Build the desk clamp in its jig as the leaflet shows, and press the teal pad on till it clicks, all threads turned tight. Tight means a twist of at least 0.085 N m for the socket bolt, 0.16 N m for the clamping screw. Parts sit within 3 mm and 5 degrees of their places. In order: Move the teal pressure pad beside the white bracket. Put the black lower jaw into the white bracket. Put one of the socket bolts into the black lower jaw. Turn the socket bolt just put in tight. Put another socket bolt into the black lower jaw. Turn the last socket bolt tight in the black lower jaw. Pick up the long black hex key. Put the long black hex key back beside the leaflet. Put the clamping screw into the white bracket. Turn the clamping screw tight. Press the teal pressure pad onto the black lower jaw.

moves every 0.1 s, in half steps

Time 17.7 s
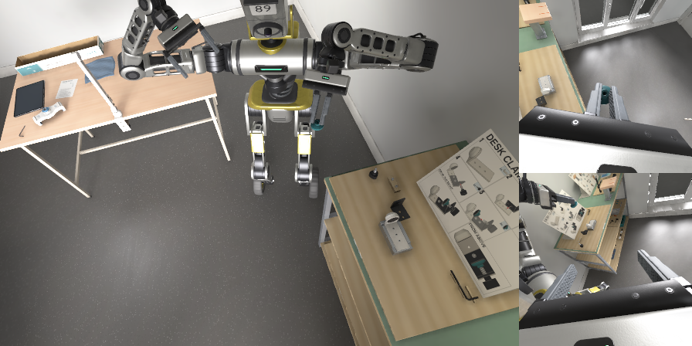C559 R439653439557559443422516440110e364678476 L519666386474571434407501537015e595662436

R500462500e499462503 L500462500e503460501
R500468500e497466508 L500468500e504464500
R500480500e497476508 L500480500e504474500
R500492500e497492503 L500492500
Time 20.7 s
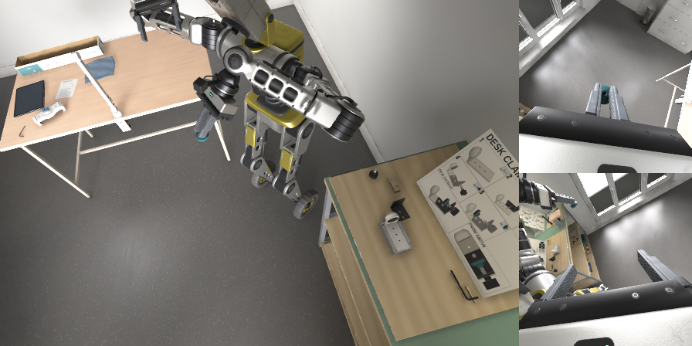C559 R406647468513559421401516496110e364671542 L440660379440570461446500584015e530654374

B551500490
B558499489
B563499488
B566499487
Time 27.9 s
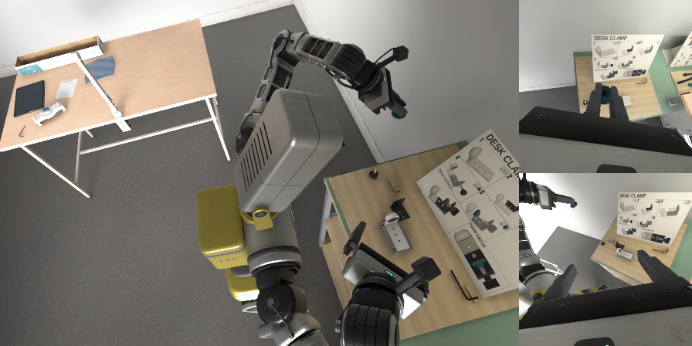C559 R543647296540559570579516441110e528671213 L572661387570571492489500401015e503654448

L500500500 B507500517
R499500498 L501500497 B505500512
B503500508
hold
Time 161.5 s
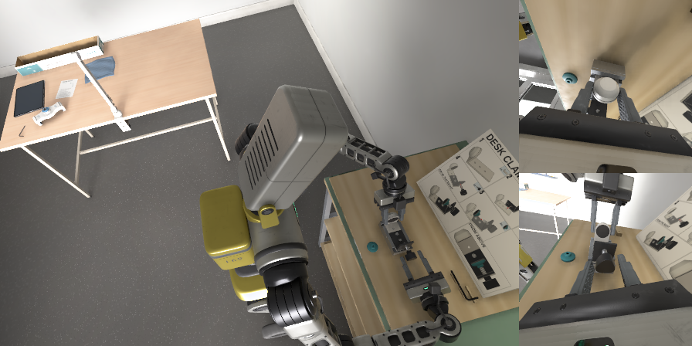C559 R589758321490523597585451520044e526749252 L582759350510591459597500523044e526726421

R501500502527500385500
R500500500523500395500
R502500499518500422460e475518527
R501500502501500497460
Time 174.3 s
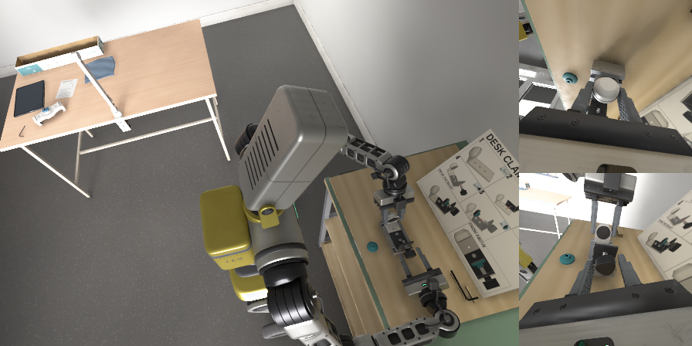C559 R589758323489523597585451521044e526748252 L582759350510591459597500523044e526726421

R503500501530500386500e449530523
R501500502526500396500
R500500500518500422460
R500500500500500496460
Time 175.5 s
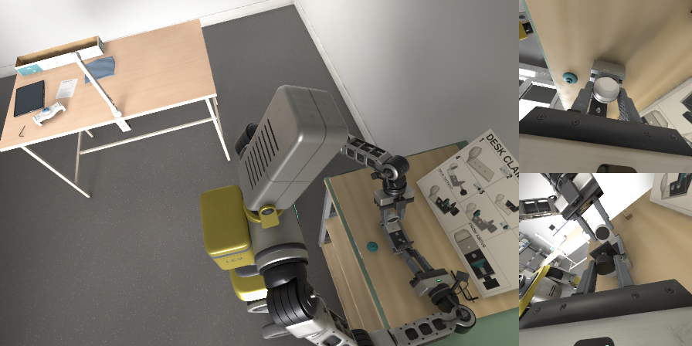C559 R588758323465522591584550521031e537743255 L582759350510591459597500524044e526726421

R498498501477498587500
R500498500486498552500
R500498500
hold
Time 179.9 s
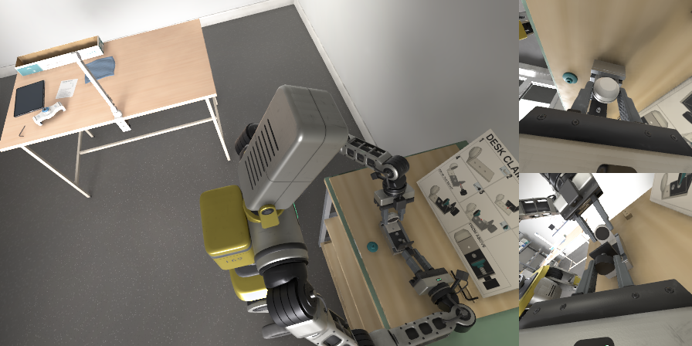C559 R588758324464522591584550521030e537743255 L582759350510591459597500524044e526726421

R498496501481498579514
R500498500499500503500
R500500500517500426500e470518487
R499502498527500389500
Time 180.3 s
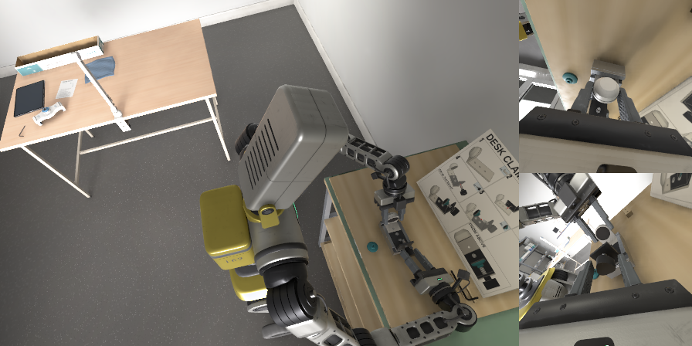C559 R588758324467524591590538522044e538742255 L582759350510591459597500523044e526725421

R501500502528500382500
R503500501528500382500
R502500499528500382500
R502500499528500382500e443532510
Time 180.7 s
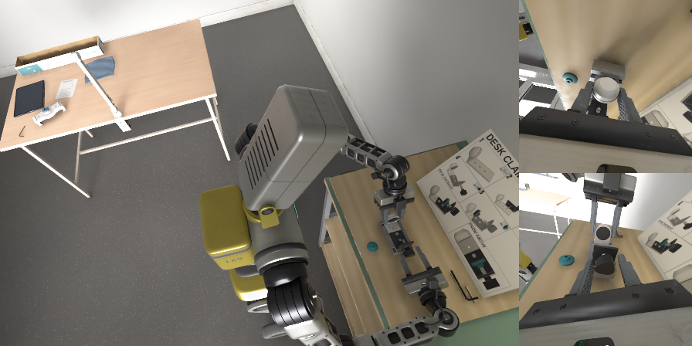C559 R588758324489523597585451521044e526748252 L582759350510591459597500523044e526725421

R503498501527500385500
R501500502526500396500
R500500500519500421460
R500500500501498497460
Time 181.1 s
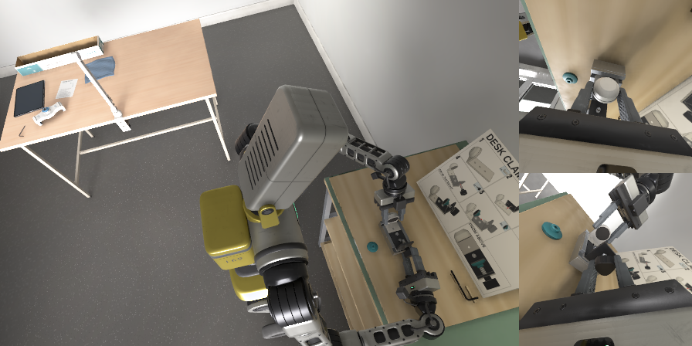C559 R589757324501510599538408509031e517753257 L582759350510591459597500523044e526726421

R500502500483498574469e528484483
R498502501473500611500
R498502501472500618500
R498502501472498618500
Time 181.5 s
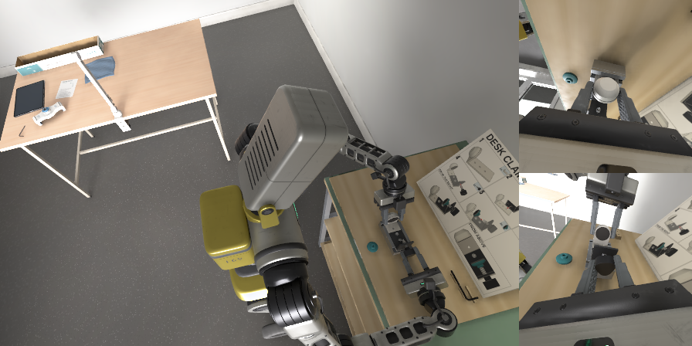C559 R589758324486524596591465522031e525749253 L582759350510591459597500524044e526726421

R498500501472498618500e558472507
R497500499470500619500
R498498501470500614500
R500498500474498604500
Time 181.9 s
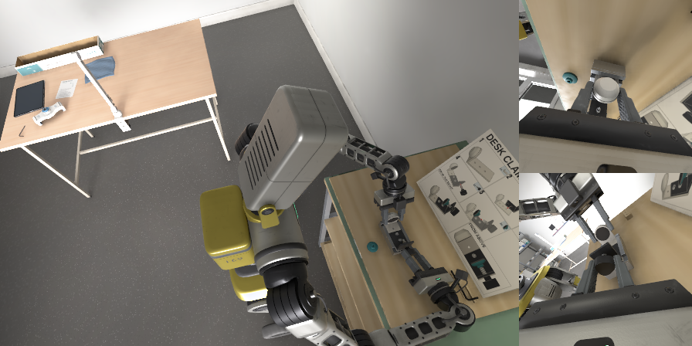C559 R588758324464522591584550521031e537743255 L582759350510591459597500524044e526726421

R500498500479498586500
R500498500487500550500
R502498499495500518500
hold
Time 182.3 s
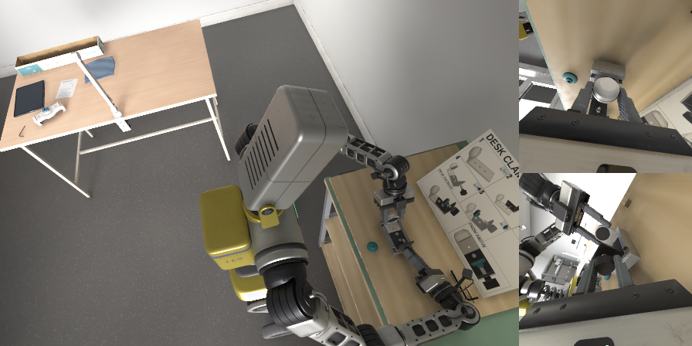C559 R588758324458517589564575516031e541740258 L582759350510591459597500524044e526726421

hold
R502500499513500450513e483510492
R502500499524500402500
R500502500528500382500
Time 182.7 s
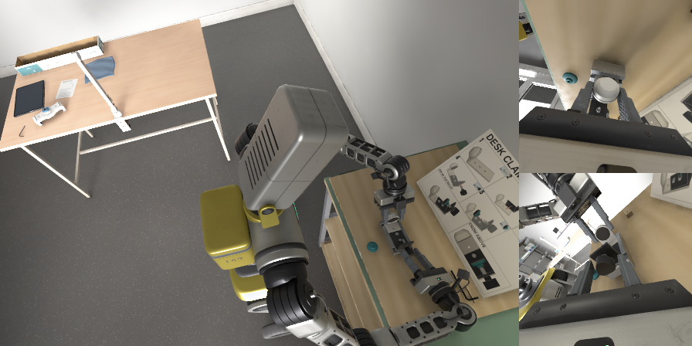C559 R588758324468524592590537522044e538742255 L582759350510591459597500523044e526725421

R500500500528500382500
R502500499528500382500e443530490
R502500499528500382500
R503500501529500384500
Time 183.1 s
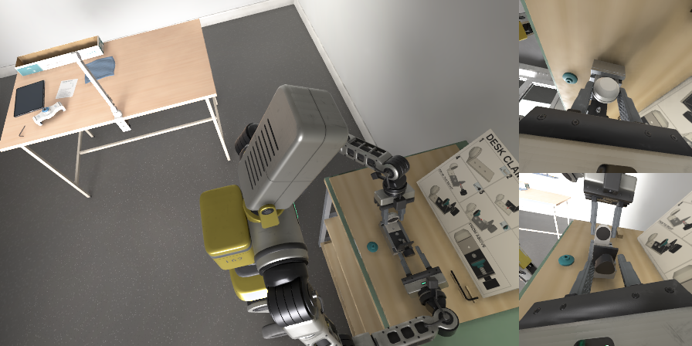C559 R588758324489523597585451521044e526748253 L582759350510591459597500523044e526725421

R503500501528500387500
R500500500526500396500e459526527
R500498500519500421460
R501500502500500496460
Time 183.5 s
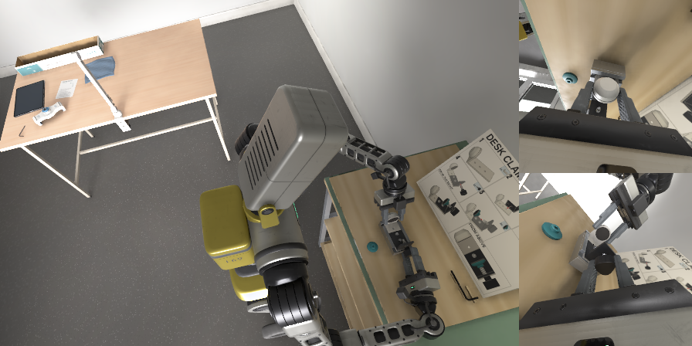C559 R589758324500510600538408509031e518753257 L582759350510591459597500523044e526725421

R498502501480498573469
R498502501473498611500
R498502501470500619500e551472486
R498500501470500619500
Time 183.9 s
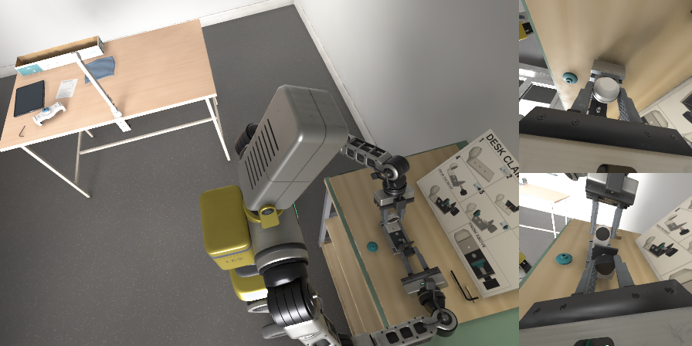C559 R589758324486524596591465522031e525749253 L582759350510591459597500524044e526726421

R498500501469498617500
R498500501471498616500
R498498501470498614500
R498498501474500604500
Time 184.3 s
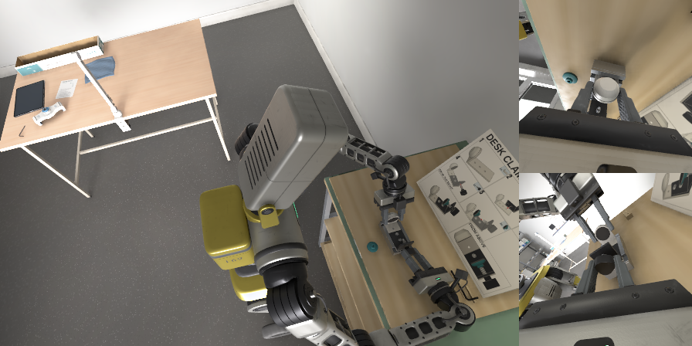C559 R588758324464522591584550521031e537743255 L582759350510591459597500524044e526725421

R501498502481500579513
R501498502499500503500e501502508
R501500502517500426500e470518487
R499502498527500389500
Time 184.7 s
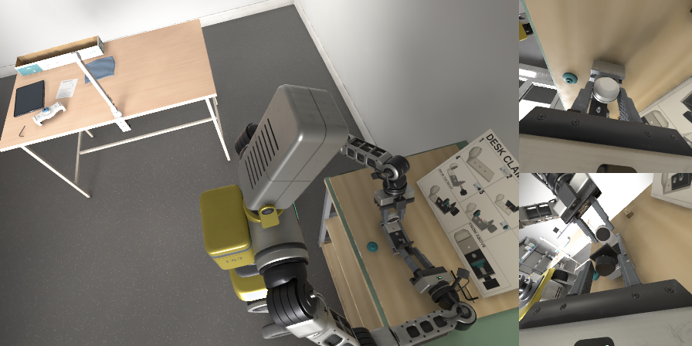C559 R588758325467524591590538522044e538742256 L582759350510591459597500523044e526725421

R501500497528500382500
R502500499528500382500
R503502501528500382500e441532500
R501502502529500384500
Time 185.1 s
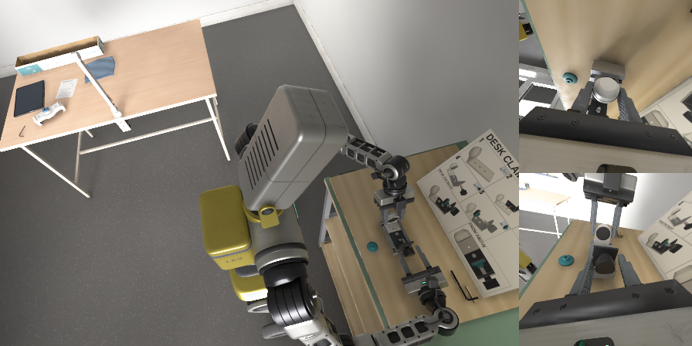C559 R588758325489523597585451521044e526748252 L582759350510591459597500523044e526725421

R501500502530500386500
R502498499526500396500
R500498500519500421460
R500500500500500496460e500502504
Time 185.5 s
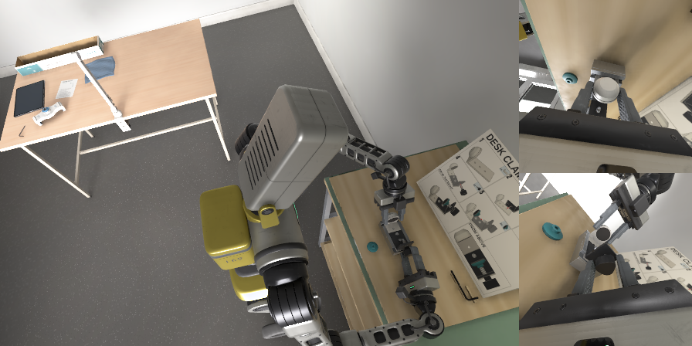C559 R588758325500510600538408509032e518753256 L582759350510591459597500523044e526725421

R500502500482500572461e527486486
R498502501473498611500
R498502501470500619500
R498502501470500619500
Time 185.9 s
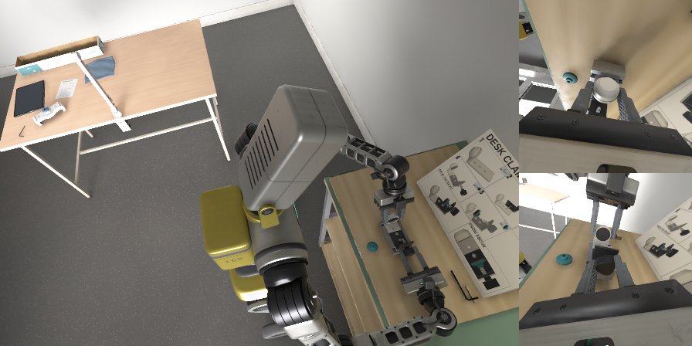C559 R588758325486524596591465522031e525749253 L582759350510591459597500524044e526725421

R498500501470498619500e558472507
R498500501469498617500
R498500501470498614500
R500498500474498604500
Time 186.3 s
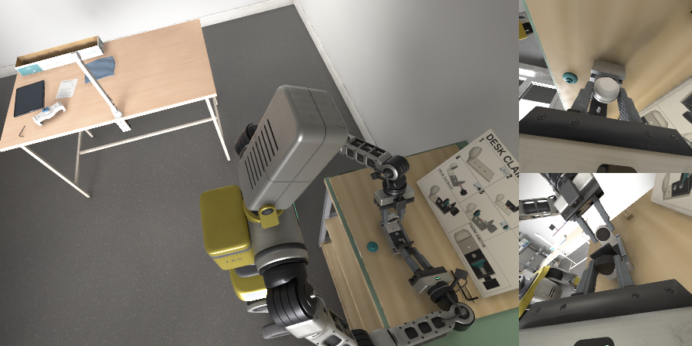C559 R588758325464522591584550521031e537743255 L582759350510591459597500524044e526726421

R500498500480498577513
R500500500499500503500
R501500502517500426500
R500500500527500389500e454526481
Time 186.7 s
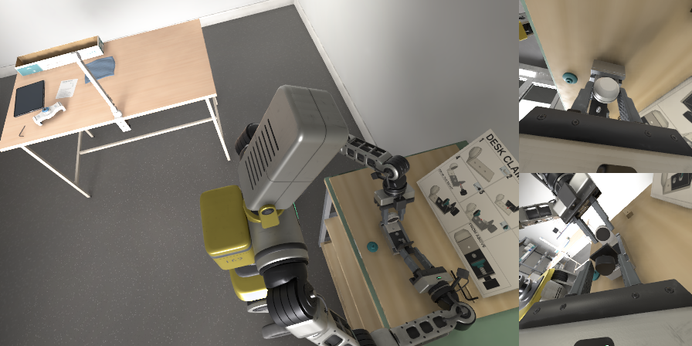C559 R588758325467524591590538522044e538742255 L582759350510591459597500523044e526726421

R502500499528498382500
R502502499528500382500
R502502499528500382500
R500502500529500384500e443532510
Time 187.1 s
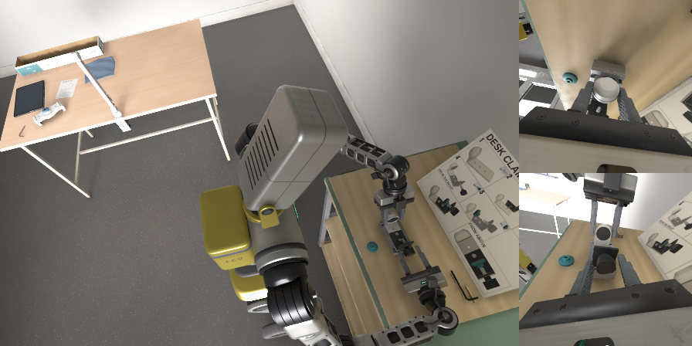C559 R588758325489523597585451521044e526748252 L582759350510591459597500523044e526726421

R501500502530500386500
R501500502526500396500
R503498501519500421460
R500500500500500496460
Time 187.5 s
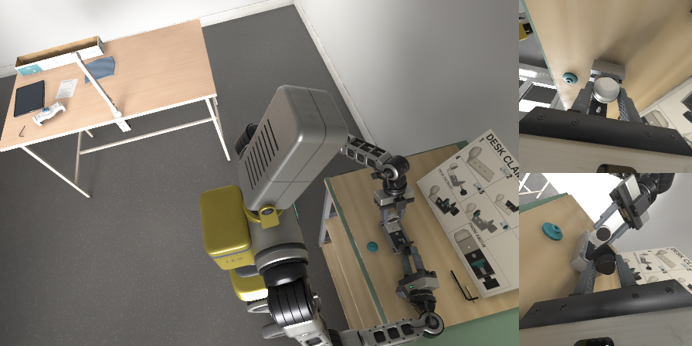C559 R589758325500510600538408509031e518753257 L582759350510591459597500523044e526726421

R498500501482500572464
R498502501473500611500e543476479
R498500501472498618500
R498500501470498619500
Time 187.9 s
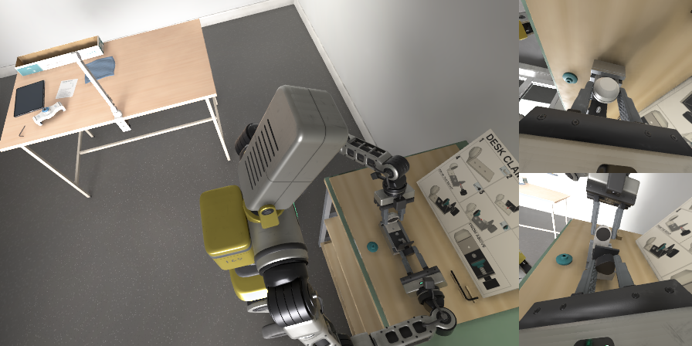C559 R588758325486524596591465522031e525749253 L582759350510591459597500524044e526726421

R498498501470500619500
R498498501469500617500e556472517
R498498501470498614500
R500498500474498604500
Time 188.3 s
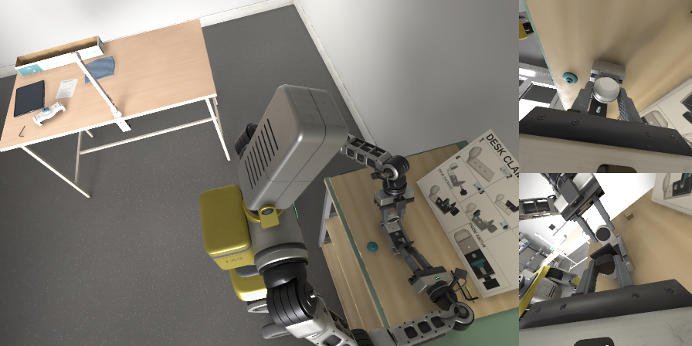C559 R588758325464522591584550521031e537743255 L582759350510591459597501524044e526725421

R501498502479500586500
R503498501487500550500
R503498501495498518500
hold
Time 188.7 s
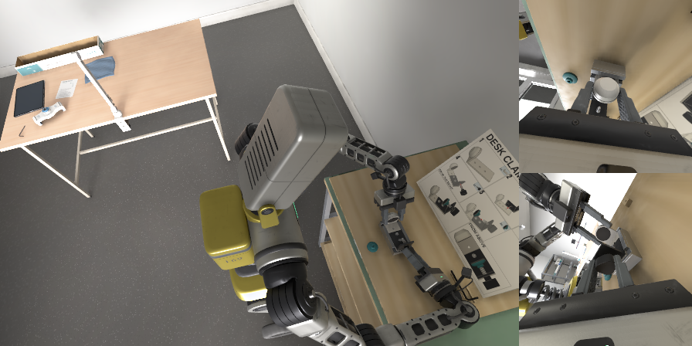C559 R587758325458517589564575516031e541740258 L582759350510591459597501524044e526725421

hold
R503500501513500450513
R503502501525500403500
R503502501528500382500e453528479
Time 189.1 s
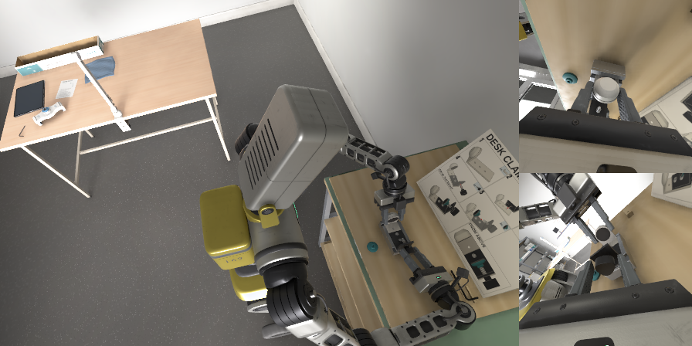C559 R588758325467524591590538522044e538742255 L582759350510591459597500523044e526725421

R501502502530500381500
R501500502530500381500
R502500499528500382500
R502500499529500384500
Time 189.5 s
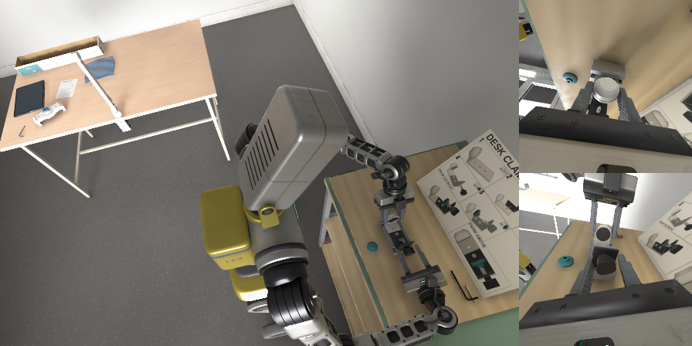C559 R588758325489523597585451521044e526748252 L582759350510591459597500523044e526725421

R500500500528498387500e450530520
R501500502526500396500
R501500502519500421460
R500502500500500496460
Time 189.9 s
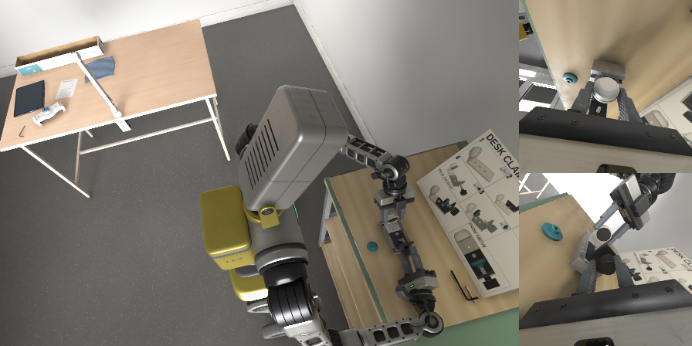C559 R588758326500510599538408509030e517754257 L582759350510591459597500523044e526726421

R498502501482500572469
R498500501473500611500
R498500501470500619500e553472487
R498500501470500619500
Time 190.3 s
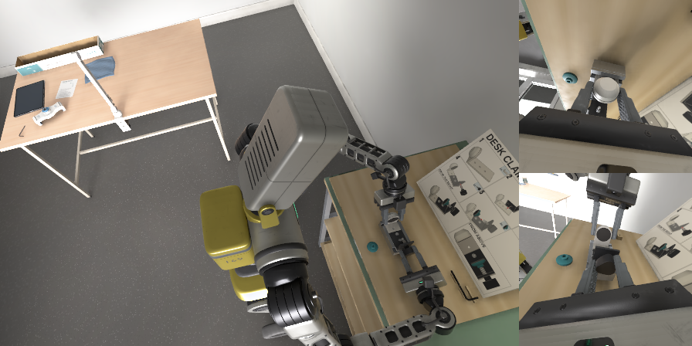C559 R588758326485524596591465522030e525749253 L582759350510591459597500524044e526726421

R498498501469500617500
R500498500469498617500
R500498500470498614500
R500498500474500604500
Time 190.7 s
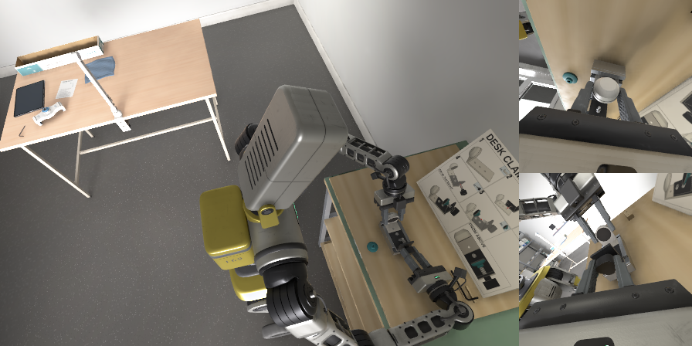C559 R587758326464522591584550521030e537743255 L582759350510591459597500524044e526726421

R503498501480500577514
R503500501499500503500e504500509
R503502501517500426500e474516490
R500502500527500389500
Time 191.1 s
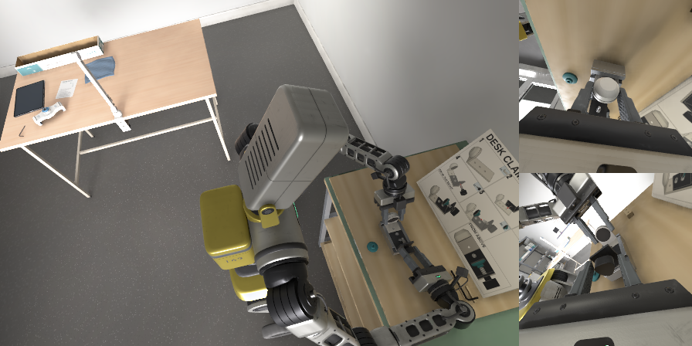C559 R588758326467524591590537523044e538743256 L582759350510591459597500523044e526725421

R502500499528500382500
R502502499528500382500
R502502499528500387500e445530499
R500500500523500404500
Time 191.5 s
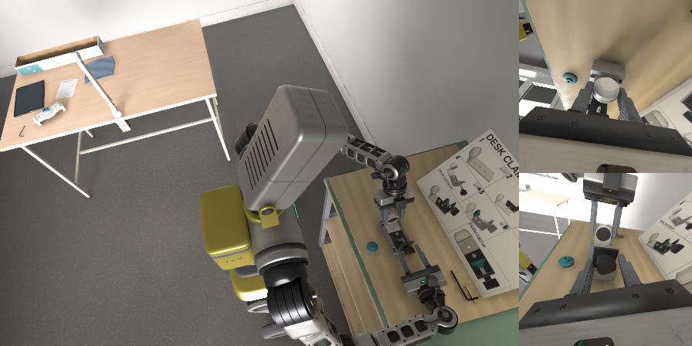C559 R588758326489523597586453521044e526748253 L582759350510591459597500523044e526725421

R500500500518500424500
R500500500513500446500
R500500500506500475460
R499500503492498532460
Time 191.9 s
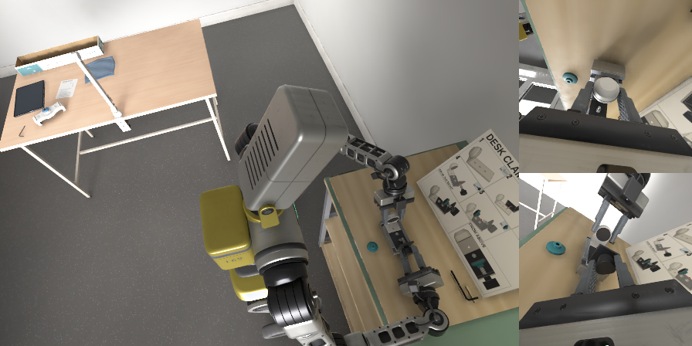C559 R588758326495519598569429517031e521751254 L582759350510591459597500523044e526725421

R498502501479498586468
R496502502472500613500e552474499
R496500502472500618500
R498500501472500618500
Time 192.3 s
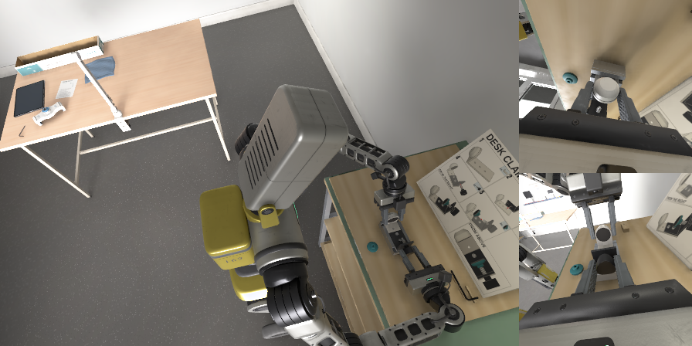C559 R588758326475525594597505524031e531746253 L582759350510591459597500523044e526725421

R498498501470500614500
R500498500475500597500
R500498500480500577500
R500500500485500555500
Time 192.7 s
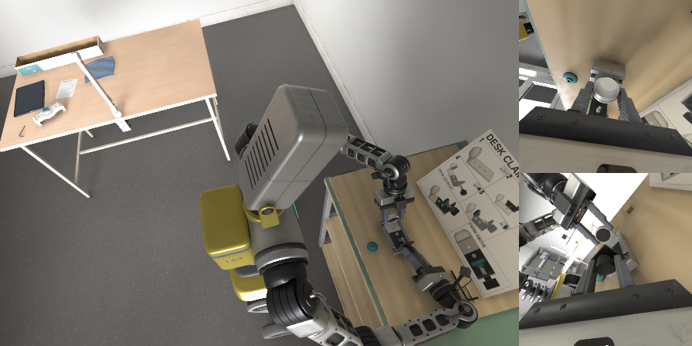C559 R588758326460519590573566518032e540741256 L582759350509591459597501524044e526725421

R498500501490498537500
R498498501496498520500
hold
hold
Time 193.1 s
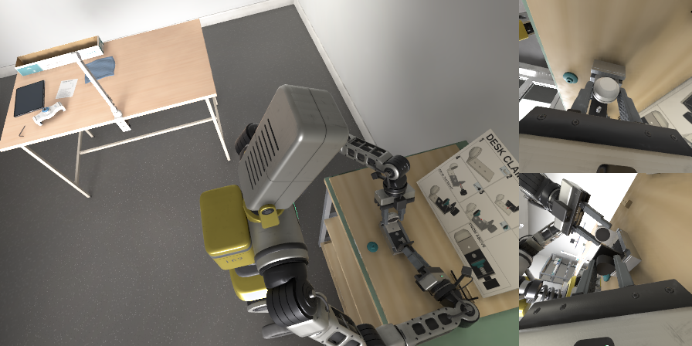C559 R588758326458518589565574516031e542740258 L582759350509591459597501523044e526725421

R500498500513500455513
R500500500524500406500e462524480
R500500500527500385500
R502502499529500384500
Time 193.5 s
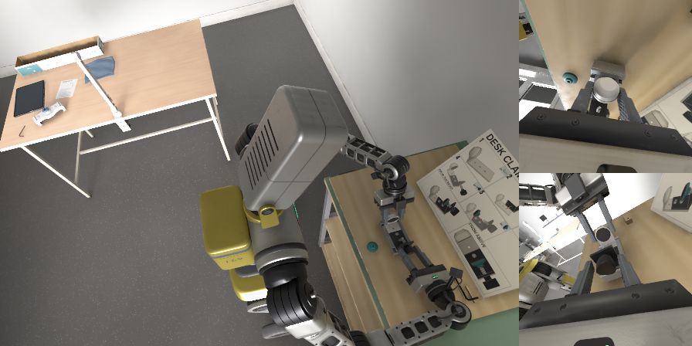C559 R588758326473526593596515523044e535744254 L582759350510591459597500523044e526726421

R504500498529500384500
R502500499528500387500
R500500500525500395500e449528509
R503500501519500419460
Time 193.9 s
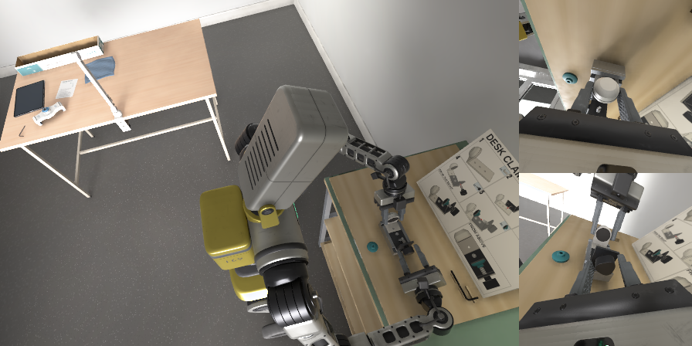C559 R588758326493521598576438519044e524750253 L582759350510591459597500523044e526726421

R501500502502498495460
R500502500483498574461
R498502501474500613500
R497500499471500620500
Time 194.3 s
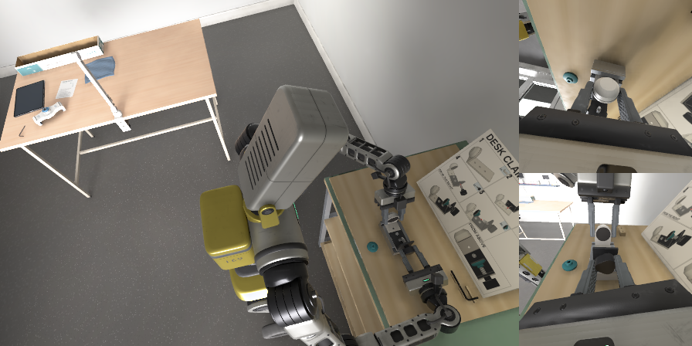C559 R588758326481525595596485524032e528747252 L582759350509591459597501523044e526725421

R500498500471500620500e557472519
R502498499469500617500
R503498501473500606500
R503496501477500591512
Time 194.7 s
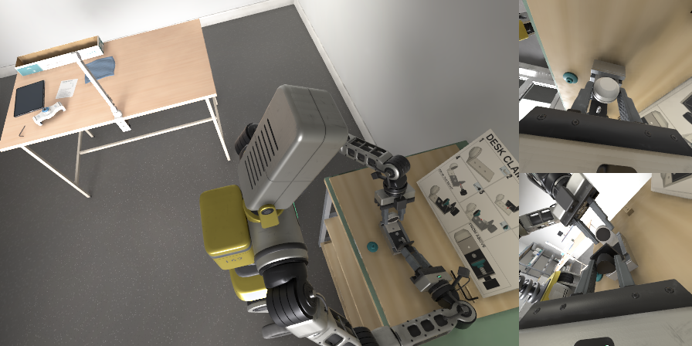C559 R588758326461520590576562519032e539742256 L582759350509591459597501523044e527725421

R502500499486500557500
R502498499495500522500
hold
hold
hold
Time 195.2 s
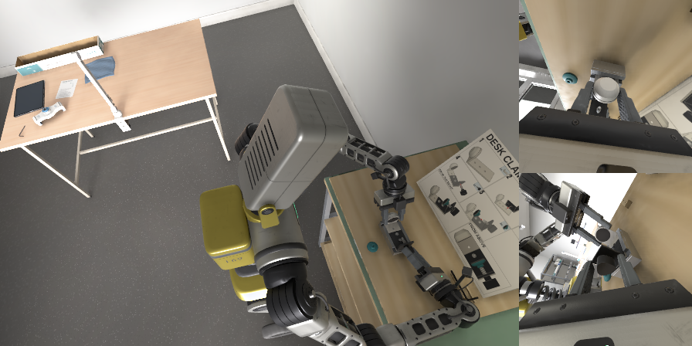C559 R588758326458517589564575516044e542740258 L582759350510591459597500523044e526725421

R509494500
R518484501
R528466499501500497500
R531450497501500493510
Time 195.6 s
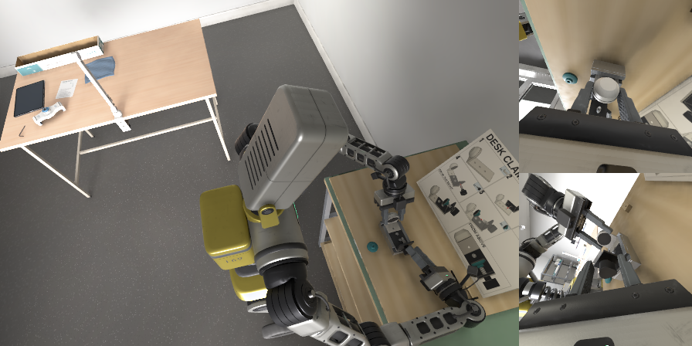C559 R591754325458517589565574516044e545738259 L582759350510591459597500523044e526725421

R506430493502498479500
R468422492502496464500
R439438490501496449500e451520445
R423462490502496440500
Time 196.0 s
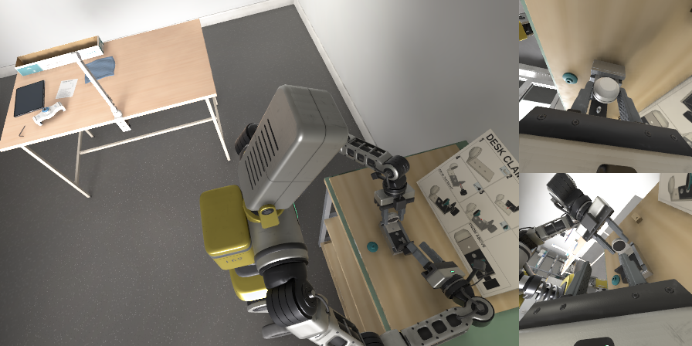C559 R587740324462527589581556518054e541738251 L582759350510591459597500523044e526725421

R419508490503494433500
R421552489505492432500
R434582494505494443500
R451594502503496457500
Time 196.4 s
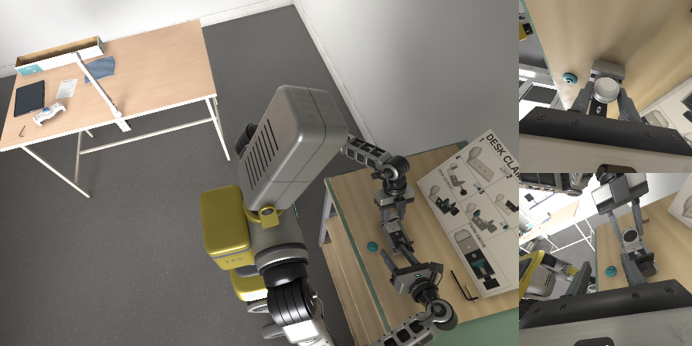C559 R571748322474540588597513522054e523744241 L582759350510591459597500523044e526726421

R469588514501496473500
R480572524501498487500e470522520
R490548522e484518523
R494528516
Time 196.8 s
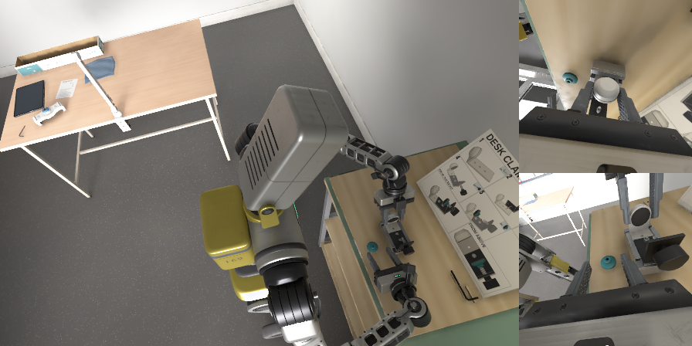C559 R566763326479542588597500524054e515748243 L582759350510591459597500523044e526725421

R499514507
hold
hold
hold
hold
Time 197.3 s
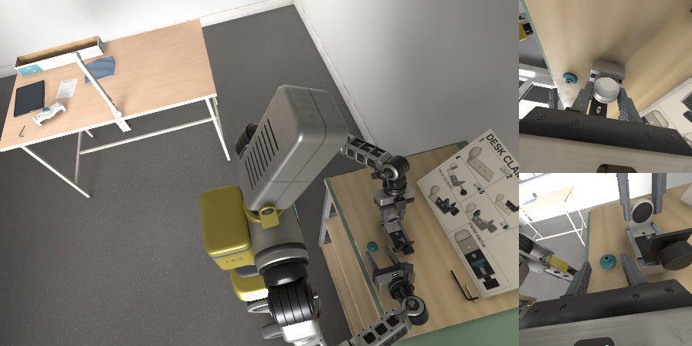C559 R566765327479542588597500524054e514749244 L582759350510591459597500523044e526725421

R498508510
R497516519
R497518523
R497516519
